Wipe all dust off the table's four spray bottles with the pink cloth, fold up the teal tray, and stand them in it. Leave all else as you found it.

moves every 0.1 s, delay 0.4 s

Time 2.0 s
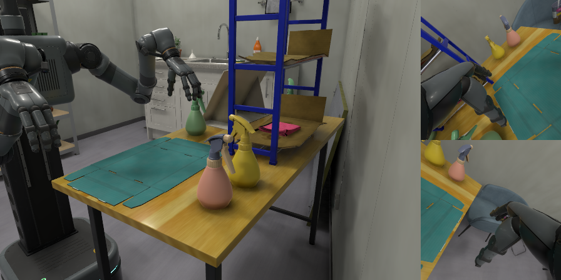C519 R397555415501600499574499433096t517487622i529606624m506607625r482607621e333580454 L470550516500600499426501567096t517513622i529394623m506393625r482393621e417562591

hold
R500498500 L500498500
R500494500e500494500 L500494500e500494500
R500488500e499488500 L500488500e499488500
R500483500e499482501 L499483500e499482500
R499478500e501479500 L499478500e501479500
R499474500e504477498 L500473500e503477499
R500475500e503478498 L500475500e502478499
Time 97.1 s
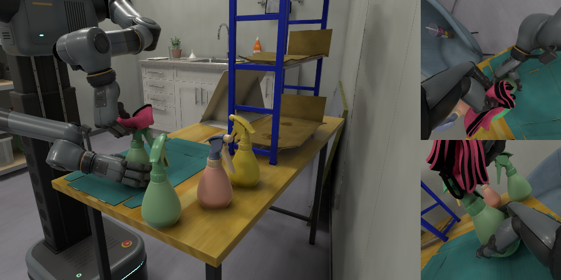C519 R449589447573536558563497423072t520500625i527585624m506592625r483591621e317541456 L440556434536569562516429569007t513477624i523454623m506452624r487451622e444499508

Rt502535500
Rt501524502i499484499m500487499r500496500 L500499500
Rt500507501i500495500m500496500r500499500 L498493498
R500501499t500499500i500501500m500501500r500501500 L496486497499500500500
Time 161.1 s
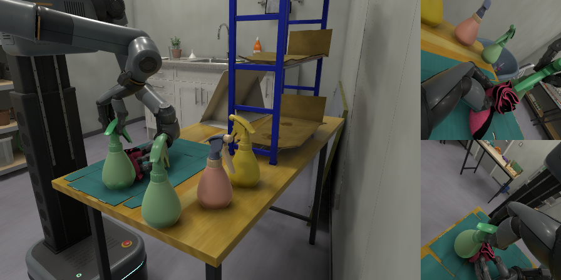C519 R432559441499600500407499536010t516532623i525559626m506559625r486558622e377485415 L443589451425520437435485574005t510472623i524452624m506448627r487452621e418542567

L486493508500491505500
L493483499500496503500
L498476493
L499475490
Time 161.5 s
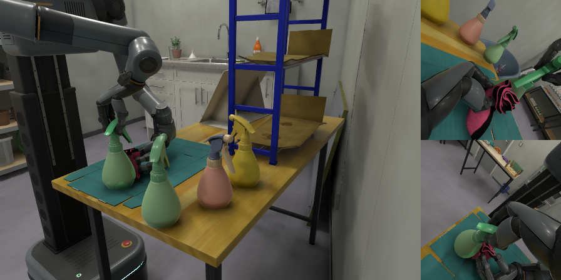C519 R432559441499600500407499536010t516532623i525559626m506559625r486558622e377485414 L439589454432515429427481566005t510472623i524452624m506448627r487452621e409543574

L496488497500498502500
L494507506499495503500
L491507505498493504500
L491494498498493504500
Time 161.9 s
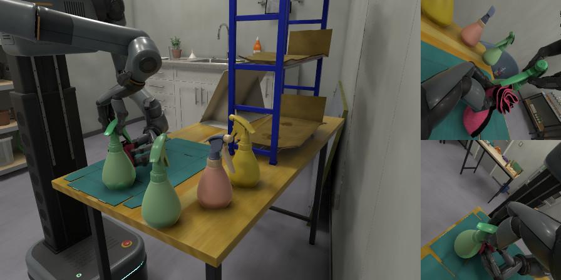C519 R432559441499600500407499536010t516532623i525559626m506559625r486558622e377485414 L437581453434514426425479563005t510472623i524452624m506448627r487452621e407543577

L494496499498495502500
L497512505499498501500
L499524508
L499526505
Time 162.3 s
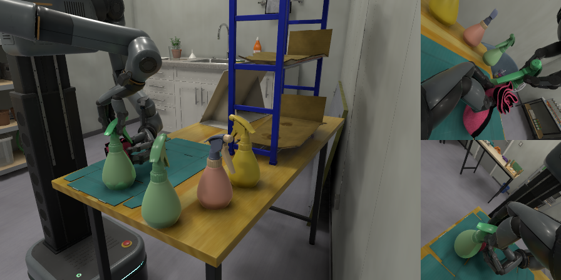C519 R432559441499600500407499536010t516532623i525559626m506559625r486558622e377485415 L433579453439509421422476557005t510472623i524452624m506448627r487452621e401543580

L504518501501503499500
Rt504537483i498475489m500487494 L511507497502506497500
L512501496502506497500
hold
